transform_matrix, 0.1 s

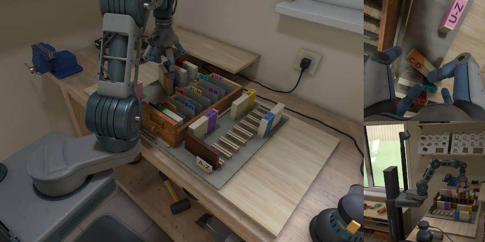R 596 60 127, -1 0 -100, 55 84 -1, 143, tips 0 -81 158, 21 0 124, 0 81 158, -21 0 124. Base. Camera -105 -494 604, 63 42 -65, 57 -82 2
matrix: -0.836 0.549 -0.008 0.596 0.549 0.836 -0.002 0.060 0.006 -0.006 -1.000 0.127; gripper: 0.143; thumb: 0.000 -0.081 0.158; index: 0.021 0.000 0.124; middle: 0.000 0.081 0.158; ring: -0.021 0.000 0.124
base: 0.000 0.000 0.000

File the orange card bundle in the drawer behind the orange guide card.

matrix: -0.834 0.552 0.000 0.597 0.552 0.834 -0.002 0.061 -0.001 -0.001 -1.000 0.127; gripper: 0.142; index: 0.021 0.000 0.125; ring: -0.021 0.000 0.125
